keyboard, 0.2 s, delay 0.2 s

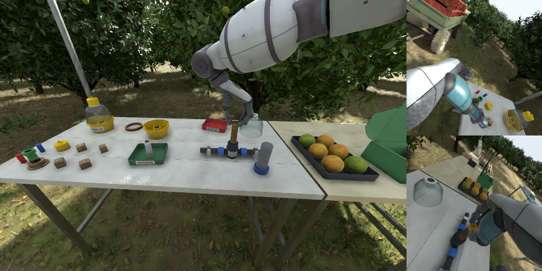R 133 242 531, 1 100 0, 99 -1 -11, 19, tips 22 38 153, 34 79 154, 9 77 154. L -600 126 264, -13 45 88, 96 -14 22, 119, tips 21 14 152, 30 -130 154, 6 -130 154. Base. Head -1 30. Camera 422, 0 50 86, 100 0 0

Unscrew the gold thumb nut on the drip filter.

R> q25 x16
